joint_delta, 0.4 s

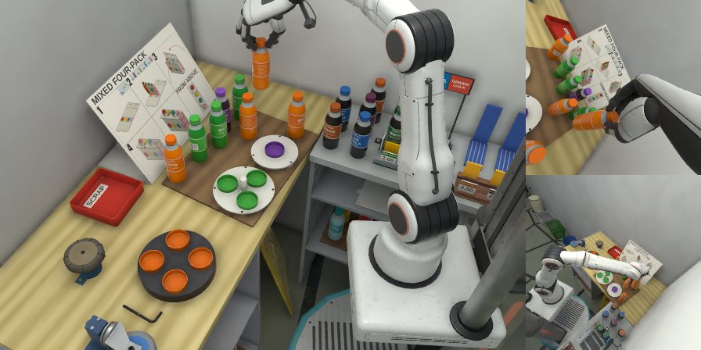R joints 65 18 84 22 58 -107, 435 -573 321, 4 -34 -94, 100 3 3, 21, tips 22 46 176, 34 88 178, 8 89 177, -15 61 79, -31 59 72. Torso joints 528. Camera 360 670 1125, 4 -67 -74, -100 -6 0

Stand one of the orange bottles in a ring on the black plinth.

R456435521472561490485t501524492i498487496m500488495r500501500l501500500
